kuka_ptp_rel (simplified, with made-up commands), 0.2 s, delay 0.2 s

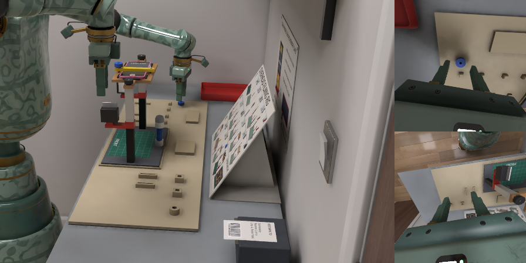R joints 139 59 -126 125 138 -96 81, 379 -268 300, 0 1 -100, -9 100 1, 50. L joints 60 47 -61 65 98 -98 -147, 533 412 50, -1 0 -100, -18 -98 0, 49. Torso joints 357. Base. Camera 655 -1549 741, -3 92 -39, 100 5 4

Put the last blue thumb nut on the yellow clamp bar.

R: PTP_REL {A1 -0.04, A2 -0.02, A3 0.00, A4 -0.07, A5 0.00, A6 0.01, A7 -0.05}
L: PTP_REL {A1 -0.60, A2 -0.80, A3 0.07, A4 -1.49, A5 -0.96, A6 1.27, A7 -1.22}
